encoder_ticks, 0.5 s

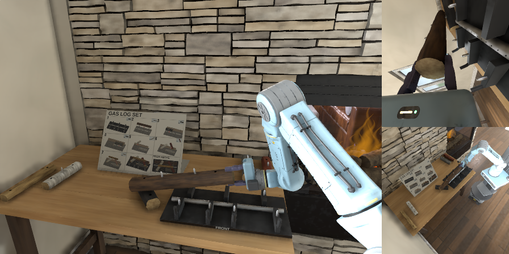R joints 22 48 -31 126 76 116 70, 516 -222 122, 91 37 -20, -19 -8 -98, 47. Torso joints 488. Base. Camera 189 520 615, 52 -78 -33, -84 -55 -2
2297,2591,1695,3480,2918,3365,2848,47,488,0,0,2048

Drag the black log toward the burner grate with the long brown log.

2291,2549,1684,3484,2905,3365,2877,37,489,0,0,2048
